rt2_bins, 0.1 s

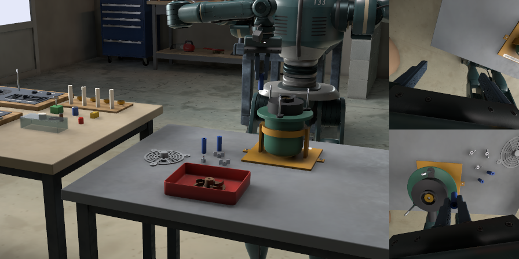R 413 -91 264, 1 -1 -100, 15 -99 1, 14. L 299 373 310, 0 0 -100, 0 -100 0, 110. Base. Camera 2080 114 599, -93 -23 -29, -24 97 0

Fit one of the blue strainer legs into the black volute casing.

0 112 133 132 128 128 130 255 128 128 128 128 128 128 0 128 128 128
